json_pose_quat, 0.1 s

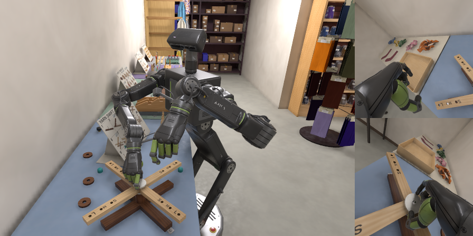R 441 228 117, -7 8 -99, 56 82 2, 31, tips 16 16 108, 16 78 109, 6 45 63, -10 43 56, -22 42 51. L 441 438 373, 0 0 -100, -90 -43 0, 38, tips 15 -11 114, 15 -83 115, 6 -43 74, -10 -40 66, -21 -39 59. Base. Camera 737 939 772, -51 -75 -42, -83 56 1
{"right": {"position": [0.441, 0.228, 0.117], "rotation": [0.045, -0.295, -0.954, -0.026], "gripper": 0.031, "thumb": [0.016, 0.016, 0.108], "index": [0.016, 0.078, 0.109], "middle": [0.006, 0.045, 0.063], "ring": [-0.010, 0.043, 0.056], "little": [-0.022, 0.042, 0.051]}, "left": {"position": [0.441, 0.438, 0.373], "rotation": [0.002, 0.846, -0.533, 0.002], "gripper": 0.038, "thumb": [0.015, -0.011, 0.114], "index": [0.015, -0.083, 0.115], "middle": [0.006, -0.043, 0.074], "ring": [-0.010, -0.040, 0.066], "little": [-0.021, -0.039, 0.059]}, "base": [0.000, 0.000, 0.000]}

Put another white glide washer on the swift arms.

{"right": {"position": [0.441, 0.227, 0.116], "rotation": [0.048, -0.295, -0.954, -0.022], "gripper": 0.015, "thumb": [0.016, 0.026, 0.106], "index": [0.017, 0.068, 0.106], "middle": [0.006, 0.045, 0.064]}, "left": {"position": [0.442, 0.438, 0.373], "middle": [0.006, -0.043, 0.073]}}
